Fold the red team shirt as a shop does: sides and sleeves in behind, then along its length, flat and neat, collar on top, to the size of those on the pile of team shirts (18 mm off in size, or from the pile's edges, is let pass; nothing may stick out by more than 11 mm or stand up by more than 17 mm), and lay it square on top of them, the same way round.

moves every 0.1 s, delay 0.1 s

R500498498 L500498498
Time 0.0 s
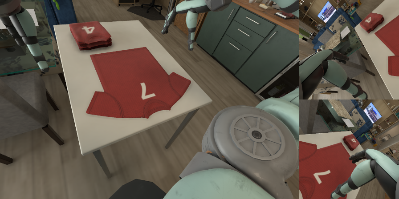C551 R526546344500600500432500573080t513490603i518589604m503590605e608519297 L451544307500600500568500427080t513510603i518411604m503410605e419497232 E456543

E503510
E512536
E522566
E529587
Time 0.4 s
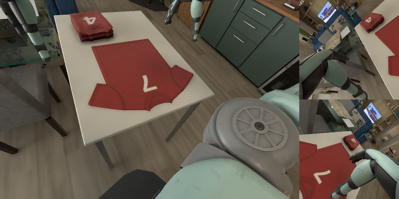C556 R529544345500600500434500575080t513490603i518589604m503590605e609517295 L453543310500600500566500425080t513510603i518411604m503410605e419495236 E458547

E528587
E521565
hold
hold
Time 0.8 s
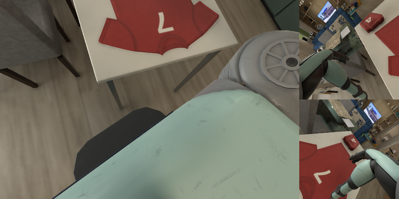C576 R541539347500600500443500582080t513490603i518589604m503590605e615512288 L462538321500600500557500418080t513510603i518411604m503410605e419490251 E465568

hold
hold
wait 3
E509490
E531465
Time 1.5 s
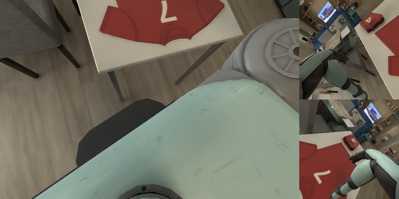C577 R542539347500600500443500582080t513490603i518589604m503590605e616512288 L463537322500600500557500418080t513510603i518411604m503410605e419490252 E465569

E559433
E581408
E587401
E575415
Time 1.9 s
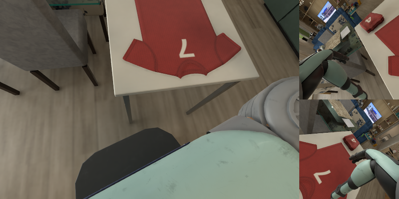C567 R564541332500600500461500592080t513490603i518589604m503590605e624514259 L481540323500600500539500408080t513510603i518411604m503410605e424493264 E477555

E548446
hold
L499499499
hold
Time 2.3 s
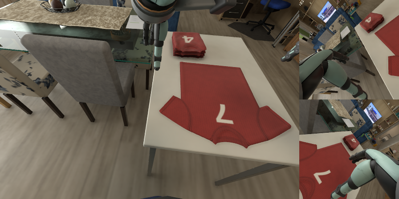C551 R587546308500600500486500599080t513490603i518589604m503590605e627519222 L504544320500600500514500401080t513510603i518411604m503410605e435497277 E492538

hold
hold
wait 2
B499497500
B498492500
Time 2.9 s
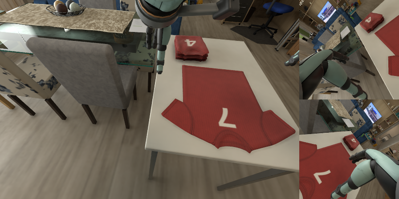C551 R587546307500600500486500599080t513490603i518589604m503590605e627519222 L505545320500600500514500401080t513510603i518411604m503410605e435497278 E492538

B496487500
B495482500
B493476500
R501499499 B491471500
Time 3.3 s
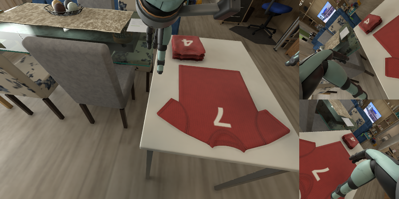C551 R588546307500600500486500599080t513490603i518589604m503590605e627519221 L505545320500600500514500401080t513510603i518411604m503410605e436497278 E492538

B490466500
B489461500
B488457500
B487452500
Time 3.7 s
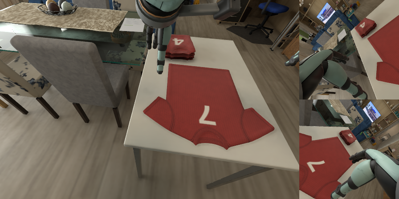C551 R588546307500600500486500599080t513490603i518589604m503590605e627519222 L505545320500600500514500401080t513510603i518411604m503410605e436497278 E492538

B485448499
B484445499
B484442500
B483439500
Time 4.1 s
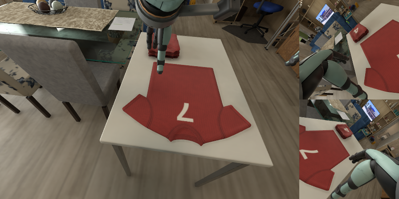C551 R588546307500600500486500599080t513490603i518589604m503590605e624519222 L505545320500600500514500401080t513510603i518411604m503410605e432497278 E492538

B481436500
B481434500
B481432500
B480431500
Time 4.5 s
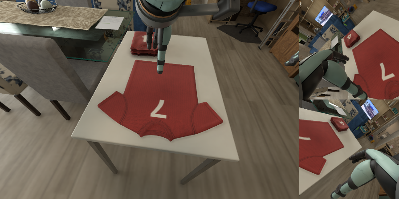C551 R588546307500600500486500599080t513490603i518589604m503590605e623519222 L505545320500600500514500401080t513510603i518411604m503410605e432497278 E492538

B480431499
B480430499
B480430500
B480430500
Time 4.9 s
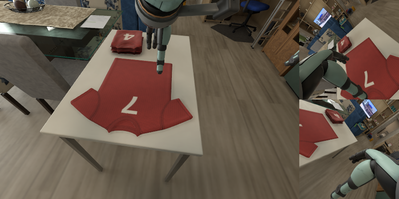C551 R587546307500600500486500599080t513490603i518589604m503590605e623519222 L505545320500600500514500401080t513510603i518411604m503410605e431497278 E492538

B480431500
B481433500
B481434500
B482436500
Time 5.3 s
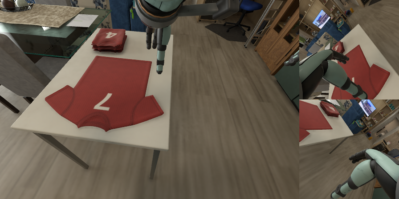C551 R587546307500600500486500599080t513490603i518589604m503590605e626519222 L505545320500600500514500401080t513510603i518411604m503410605e435497278 E492538

B483439500
B483442499
B484445499
B485448500
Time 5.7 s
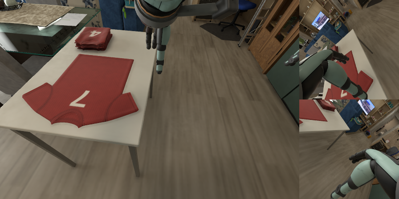C551 R587546307500600500486500599080t513490603i518589604m503590605e623519222 L505545320500600500514500401080t513510603i518411604m503410605e431497278 E492538

B486453500
B488457500
B489461500
B490466500
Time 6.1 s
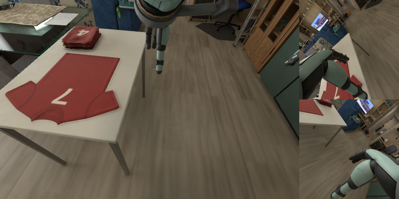C551 R587546307500600500486500599080t513490603i518589604m503590605e626519222 L504545320500600500514500401080t513510603i518411604m503410605e434497278 E492538

B492471500
L498498498 B493476500
B495482500
B496487500
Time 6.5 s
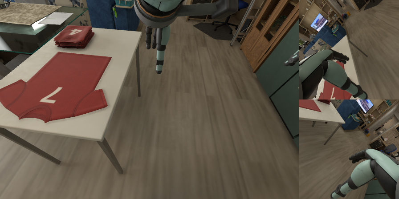C551 R587546307499600500486500599080t513490603i518589604m503590605e625519222 L504545320500600500514500401080t513510603i518411604m503410605e433497278 E492538

B498492500
hold
B503497504
B506493511
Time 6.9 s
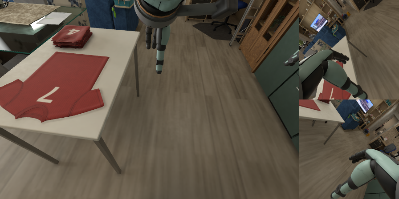C551 R587546308500600500486500599080t513490603i518589604m503590605e626519222 L504545320500600500514500401080t513510603i518411604m503410605e434497278 E492538

B510488517
B515483523
B519477530
B523473536
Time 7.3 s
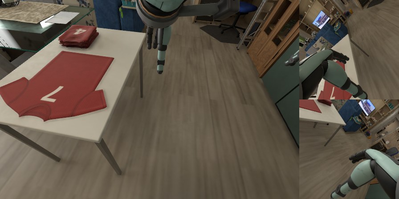C550 R588546308500600500486500599080t513490603i518589604m503590605e626519220 L505545321500600500514500401080t513510603i518411604m503410605e435498278 E492538

B527470542
B530466547
B533462552
B537459557
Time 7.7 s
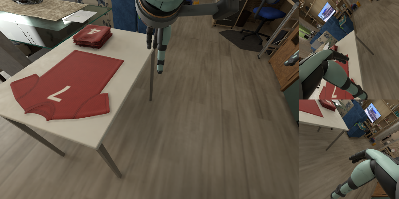C551 R587546308500600500486500599080t513490603i518589604m503590605e627519223 L505545321500600500514500401080t513510603i518411604m503410605e436498278 E492538

B540456561
B542454564
B544452567
B546450570
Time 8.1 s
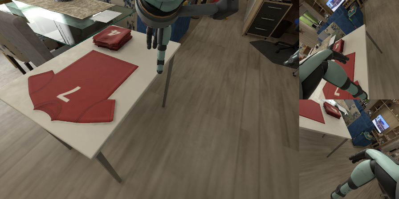C551 R587546308500600500486500599080t513490603i518589604m503590605e626519223 L505545321500600500514500401080t513510603i518411604m503410605e435498278 E492538

B547449572
B548448574
B549447575
B549447575
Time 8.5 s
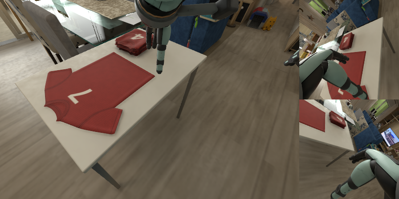C551 R587546308500600500486500599080t513490603i518589604m503590605e626519223 L505545321500600500514500401080t513510603i518411604m503410605e435498278 E492538

B549447574
B548448573
B547449572
B546450570
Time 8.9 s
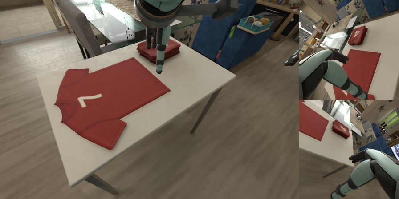C551 R587546308500600500486500599080t513490603i518589604m503590605e624519216 L504545320500600500514500401080t513510603i518411604m503410605e434497277 E492538

B544452566
B542455564
B539457560
B536459556
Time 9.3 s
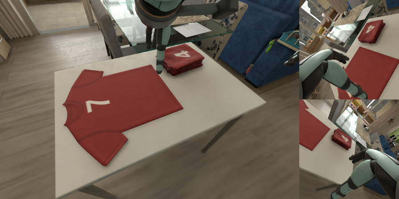C551 R587546307499600500486500599080t513490603i518589604m503590605e624519216 L504545320500600500514500401080t513510603i518411604m503410605e433497277 E492538

B533463552
B530467546
B526470541
B522474535
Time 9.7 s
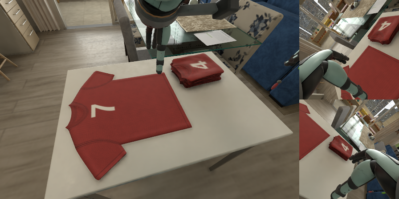C551 R587546307500600499486500599080t513490603i518589604m503590605e626519221 L504545320500600500514500401080t513510603i518411604m503410605e434497277 E492538

B519479529
B514483523
B510488517
B506493510
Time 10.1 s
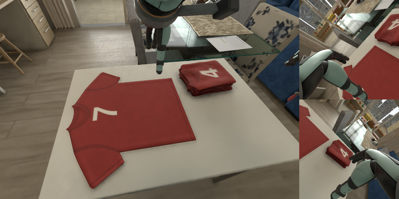C551 R587546307500600499486500599080t513490603i518589604m503590605e626519221 L505545320500600500514500401080t513510603i518411604m503410605e434497277 E492538

hold
hold
hold
hold
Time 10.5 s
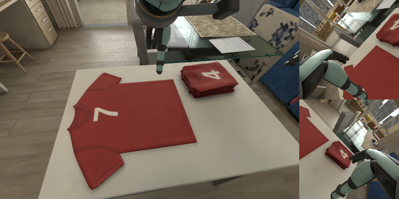C551 R587546307500600500486500599080t513490603i518589604m503590605e627519222 L505544320500600500514500401080t513510603i518411604m503410605e435497278 E492538

hold
R496500504t500503501i500497501m500497500 L496501502t500497501i500503501m500503500
R491501507t500509501i500491501m500491500 L490502503t500492501i500509501m500509500
R485503513t500512501i500489501m500488500 L482505506t500488501i500511501m500512500
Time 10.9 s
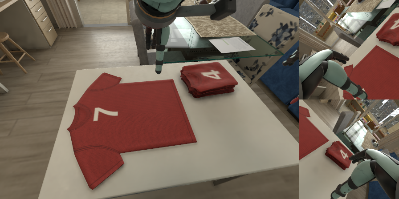C551 R586547309500600499486501599080t513492604i518585605m503587605e627519224 L503545321500600500514500401080t513508604i518414605m503414605e433498278 E492538

R480505519t500512500i500488500m500488500 L476508509t500488500i500512500m500512500
R475509525t500511500i500490500m500488500 L470513512t500489500i500511500m500512500
R472513530t500503500i500498500m500498500 L466517515t500498500i500501500m500501500
R470516532t501519499i500488500m500493500 L463519516t500487500i500508500m500506500
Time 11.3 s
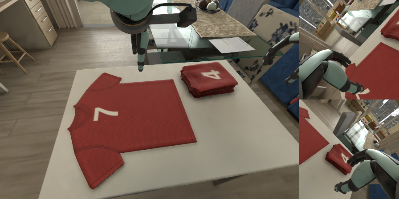C551 R576551320500600499486501599054t513506605i518573606m503573605e628520243 L491551327500600500514500401055t513495605i518428606m503427605e423504279 E492538

R469518532501499500500t500504500i500497500m500496500 L462521516500499500500t500497500i500501500m500502500
R470519531i500497500m500495500 L463522515t500496500i500503500m500505500
R471521530i500501500 L464523514t500492499i500506499m500504499
R473523528e485517544 L465524514t501476495i500516497m500509498
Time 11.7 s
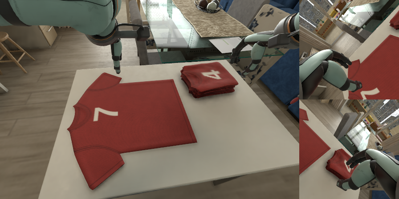C551 R563560334500600499485501599045t513511605i518569606m503569605e625527265 L475562334500600500515500401046t513489605i518431606m504430605e410512279 E492538

R474524527t500499500 L465526514t500497500i500502500m500502500
R475525526 L466526513t500507501i500496501m500499501
R476526526 L468527512i500491501
R478527524 L469528512i500496500
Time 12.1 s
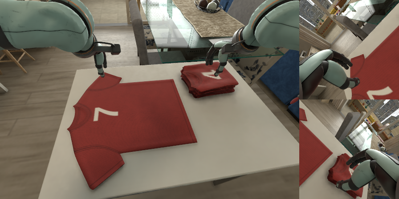C551 R553571345500600499485501599046t513510605i518568606m503569605e619533277 L462572339500600500515500401038t513484605i518434605m504433605e402520277 E492538

R480529522 L470528512500499500500t500504500
R482529521 L471529511
R483530521501499500500 L472530510
R484531520 L472530509
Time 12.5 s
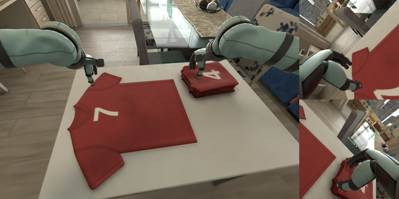C551 R544586357500600499485501599046t513510605i518568606m503569605e609544291 L448588346500600499515499401045t513490605i518432605m504432605e394532275 E492538

R485531518 L473530509
R486532517 L475531508
R488534515 L476533508
R490536513 L478534507
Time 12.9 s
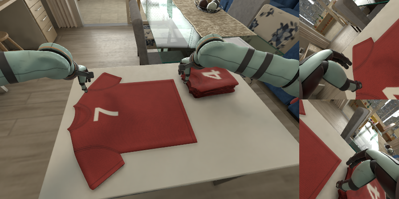C551 R538599364500600499484501599046t513510605i518568606m503569605e604551296 L438600349500600499515499401045t513490605i518432605m504432605e391538273 E492538

R492536512 L480533506
R494532509 L484528504
R496526506 L488523503
R497518504 L492516501
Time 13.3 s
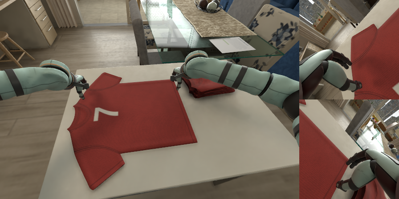C551 R534615369500600499484501599046t513510605i518568606m503569605e596562299 L429616352500600499515499401045t513490605i518432605m504432605e389548272 E492538

R499511502 L495510500
R500504500
R500500499
L500498499
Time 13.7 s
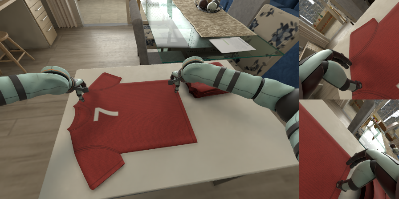C551 R534619370500600499484500599046t513510605i518568606m503569605e595564299 L428619353500600499515499401045t513490605i518432605m504432605e389550272 E492538

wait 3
R500497499
L501497498
R500497498
hold
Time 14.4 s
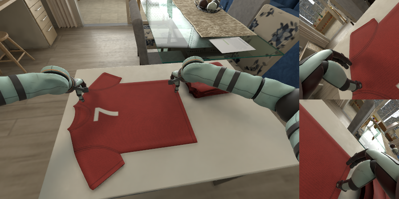C551 R534618370500600500484500599046t513510605i518568606m503569605e595564299 L428618353500600500515500401045t513490605i518432605m504432605e389550272 E492538

L500498499
hold
R501501499 L500501499
R501504499 L500505499
R500505499 L500508499
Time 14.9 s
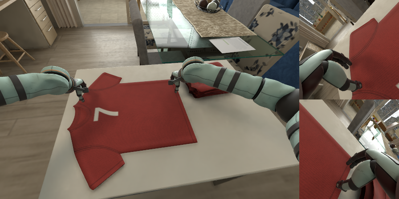C551 R534620370500600500484500599046t513510605i518568606m503569605e595565299 L428620353500600499515499401045t513490605i518432605m504432605e389551272 E492538

R500503499 L500508499
R500502499 L500506499
R500502499
R500501499
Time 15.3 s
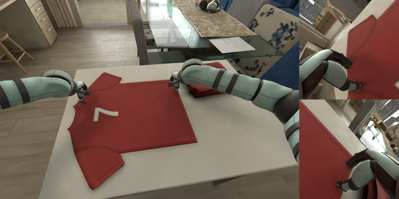C551 R534621370500600500484500599046t513510605i518568606m503569605e595565299 L428623353500600500515500401045t513490605i518432605m504432605e390552272 E492538

hold
R500499499 L501500499
R500500499 L501501499
L500501498
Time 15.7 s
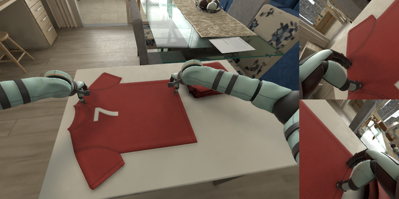C551 R534622370500600500484500599046t513510605i518568606m503569605e595566299 L428623353500600500515500401046t513490605i518432605m503432605e390553273 E492538

Lt500500499m500499500
hold
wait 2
R500499499 L500501499
R500500499
